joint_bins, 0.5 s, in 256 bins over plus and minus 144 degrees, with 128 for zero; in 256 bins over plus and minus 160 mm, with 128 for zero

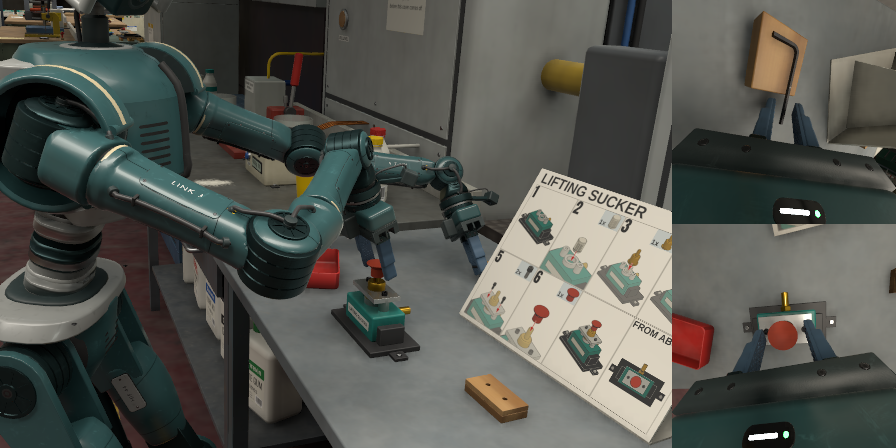R joints 69 15 -73 100 -123 90 46, 468 33 123, 28 19 -94, 53 -85 -1, 54. L joints 63 21 -24 22 -117 69 -8, 688 301 27, 37 -45 -81, 8 -86 51, 24. Torso joints 432. Base. Camera 417 -1061 547, -2 95 -31, 100 4 5

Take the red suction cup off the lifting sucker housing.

128 128 128 127 128 128 128 32 130 127 128 123 128 127 126 57 128 128 128 128
